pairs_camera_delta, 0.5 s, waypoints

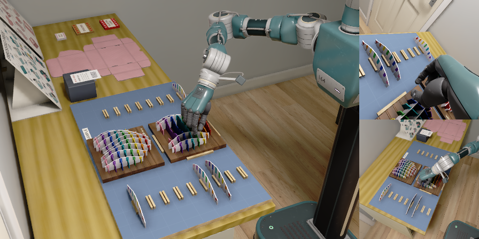R 58 31 1334, -5 86 50, -58 38 -72, 4, tips 15 33 124, 16 60 125, 6 44 74, -10 41 66, -21 39 60. Camera 947, -1 -81 -59

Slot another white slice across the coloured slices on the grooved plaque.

position x=+41 y=+56 z=-58 rotation rx=+0.0 ry=+18.6 rz=+14.1 grip=+1 thumb thumb_x=+0 thumb_y=+0 thumb_z=+0 index index_x=+0 index_y=+0 index_z=+0 middle middle_x=+0 middle_y=+0 middle_z=+0 ring ring_x=+0 ring_y=+0 ring_z=-1 little little_x=+0 little_y=+0 little_z=+0
